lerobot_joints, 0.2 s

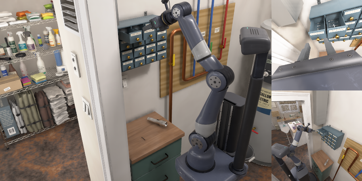R joints 77 -3 37 -3 84 2, 130 -349 818, 15 -88 -45, -99 -17 0, 45. Torso joints 588. Camera 852 630 1126, -47 -74 -48, -83 56 -5
{"j1.pos": 76.6, "j2.pos": -3.4, "j3.pos": 36.6, "j4.pos": -3.3, "j5.pos": 83.5, "j6.pos": 1.7, "grip.pos": 41, "t1.pos": 587.5}

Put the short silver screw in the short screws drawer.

{"done": true}
